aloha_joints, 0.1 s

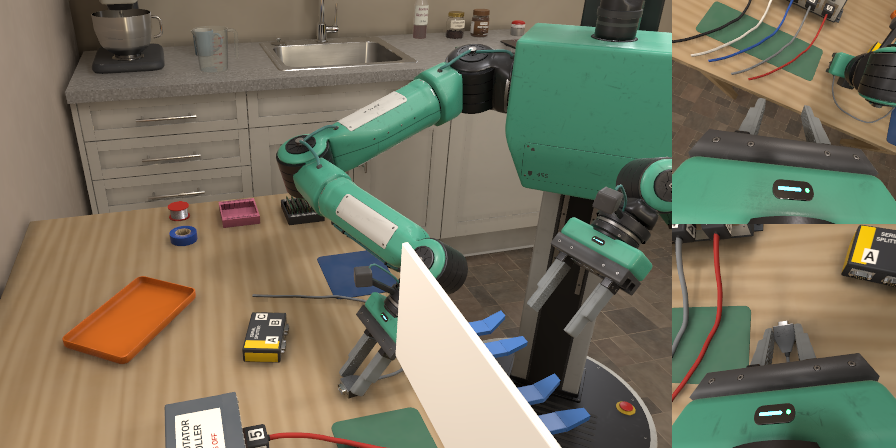R joints 70 36 -83 98 -144 95 101, 680 -240 22, 46 -40 -79, -65 -76 0, 30. L joints 61 27 -56 115 -134 84 37, 608 15 174, 55 -39 -74, -57 -82 0, 54. Torso joints 570. Camera 1323 38 653, -80 -38 -47, -43 90 0
[1.073, 0.463, -0.984, 2.011, -2.334, 1.466, 0.640, 0.49, 1.214, 0.631, -1.452, 1.706, -2.516, 1.655, 1.765, 0.27, 0.570]

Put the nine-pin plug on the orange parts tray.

[1.073, 0.463, -0.984, 2.011, -2.334, 1.466, 0.640, 0.49, 1.218, 0.635, -1.449, 1.710, -2.512, 1.658, 1.761, 0.18, 0.570]
